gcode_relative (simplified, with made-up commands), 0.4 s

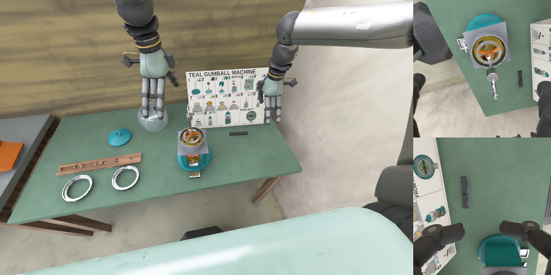R 593 -348 265, 0 0 -100, -100 2 0, 35, tips 0 -28 129, 23 99 132, 0 26 131, -23 103 129. L 550 41 408, -3 -10 -100, 92 -39 1, 126, tips 0 76 145, 23 -103 129, 0 -74 146, -23 -102 129. Base. Camera 126 -13 726, 59 -10 -80, -17 -99 0

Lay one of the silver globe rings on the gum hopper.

T1 G91 G1 X0.0 Y0.0 Z0.0 A0.0 B0.0 C0.0 S35.8
T2 G91 G1 X-1.0 Y11.0 Z0.0 A-0.7 B0.2 C16.4 S126.1
